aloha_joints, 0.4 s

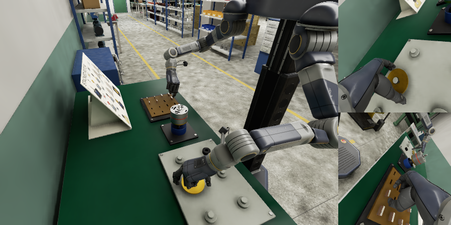R joints 85 59 -99 97 93 -67 -87, 404 -258 49, 24 0 -97, 0 100 0, 19, tips 15 23 124, 15 71 125, 6 44 74, -10 41 66, -21 39 60. L joints 64 48 -75 76 62 -58 -28, 548 309 22, -1 0 -100, -88 48 1, 92, tips 15 6 125, 24 -100 126, 6 -100 125, -10 -40 66, -21 -39 60. Torso joints 606. Base. Camera 745 612 564, -28 -77 -58, -94 35 -1
[1.126, 0.839, -1.306, 1.324, 1.086, -1.016, -0.489, 0.95, 0.015, 0.006, 0.125, 0.024, -0.100, 0.126, 0.006, -0.100, 0.125, -0.010, -0.040, 0.066, -0.021, -0.039, 0.060, 1.482, 1.030, -1.719, 1.699, 1.628, -1.164, -1.521, 0.20, 0.015, 0.023, 0.124, 0.015, 0.071, 0.125, 0.006, 0.044, 0.074, -0.010, 0.041, 0.066, -0.021, 0.039, 0.060, 0.606, 0.000, 0.000, 0.000]

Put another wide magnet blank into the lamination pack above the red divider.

[1.126, 0.838, -1.306, 1.324, 1.086, -1.016, -0.490, 0.95, 0.015, 0.006, 0.125, 0.024, -0.099, 0.126, 0.006, -0.101, 0.125, -0.010, -0.040, 0.066, -0.022, -0.039, 0.059, 1.483, 1.023, -1.727, 1.695, 1.619, -1.158, -1.529, 0.20, 0.015, 0.023, 0.124, 0.015, 0.070, 0.125, 0.006, 0.044, 0.074, -0.010, 0.040, 0.065, -0.021, 0.039, 0.059, 0.606, 0.000, 0.000, 0.000]
